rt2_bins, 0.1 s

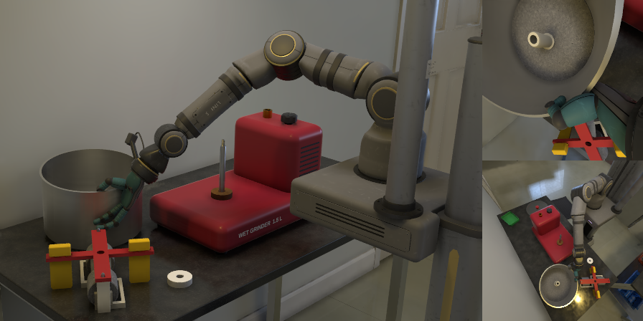R 522 416 121, 30 93 -20, 7 -23 -97, 39, tips 33 34 70, 16 82 106, 3 90 105. Base. Camera -670 1234 731, 65 -69 -33, -72 -69 4

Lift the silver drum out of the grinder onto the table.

0 128 128 128 129 137 130 131 128 128 128 130 129 127 128 128 128 128 128 128
